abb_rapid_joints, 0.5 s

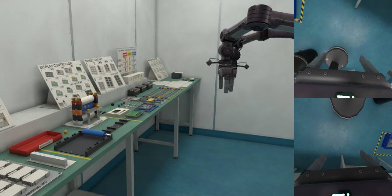R joints 91 30 -102 94 -71 2 138, 500 -79 215, 3 13 -99, -27 95 11, 110. L joints 103 26 -111 91 -74 11 -3, 509 109 250, 0 0 -100, 38 -93 0, 110. Torso joints 853. Base. Camera 303 1568 525, 41 -89 -22, -91 -42 -1
T_ROB_R: MoveAbsJ [91.4,29.5,-102.4,93.5,-70.7,1.8,138.2], vmax, fine, tool0;
T_ROB_R: g_MoveTo 110.0;
T_ROB_L: MoveAbsJ [102.5,25.8,-111.1,91.5,-73.9,10.8,-2.6], vmax, fine, tool0;
T_ROB_L: g_MoveTo 110.0;
Set_torso [853.4];
Set_base [0.0,0.0,0.0];

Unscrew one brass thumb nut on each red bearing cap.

T_ROB_R: MoveAbsJ [98.9,29.4,-106.5,91.5,-77.1,7.4,141.4], vmax, fine, tool0;
